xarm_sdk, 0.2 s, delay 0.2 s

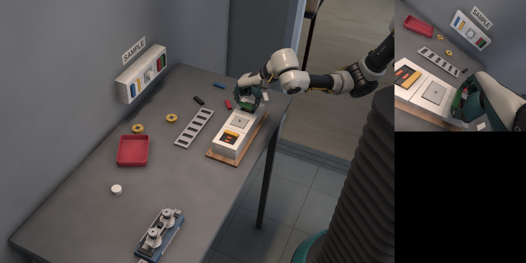R 402 -393 100, 0 0 -100, 66 -75 0, 29, tips 15 17 124, 15 76 125, 7 45 63, -10 43 56, -22 41 51. Base. Camera 919 648 1042, -23 -70 -68, -95 31 0
arm.set_servo_cartesian([402.5, -393.2, 100.2, 179.9, 0.0, 41.2])
arm.set_gripper_position(252)
arm.move_thumb(14.8, 16.8, 124.5)
arm.move_index(14.7, 76.0, 125.2)
arm.move_middle(6.5, 44.6, 62.8)
arm.move_ring(-9.9, 42.9, 55.9)
arm.move_little(-21.7, 41.3, 51.1)
base.move(0.0, 0.0, 0.0)

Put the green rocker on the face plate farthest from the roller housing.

arm.set_servo_cartesian([378.8, -412.8, 91.3, 180.0, -0.1, 44.6])
arm.set_gripper_position(115)
arm.move_thumb(15.2, 26.9, 123.1)
arm.move_index(15.9, 66.1, 124.3)
arm.move_middle(6.5, 44.6, 62.7)
arm.move_ring(-10.0, 43.2, 55.7)
arm.move_little(-21.3, 40.9, 51.4)
base.move(0.2, 0.1, 0.0)
